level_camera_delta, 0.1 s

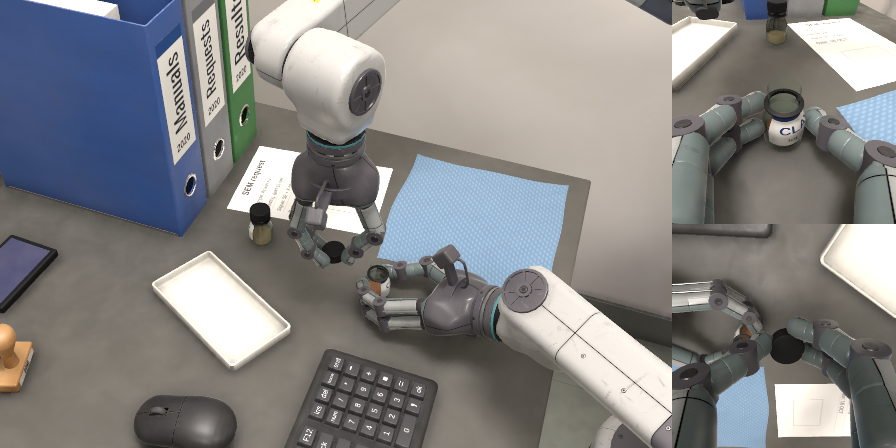R 10 640 620, 1 100 0, -98 1 22, 13, tips 0 -16 144, 12 10 145, -12 18 146. L 67 717 640, -75 35 56, 60 0 80, 28, tips 0 23 146, 12 -20 146, -12 -23 147. Camera 740, 1 69 72, 100 -2 0

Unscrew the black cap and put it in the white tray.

R441509484501548500487t500526486i500484493m500475489 L499501500500500500512t500508500i500490500m500492500
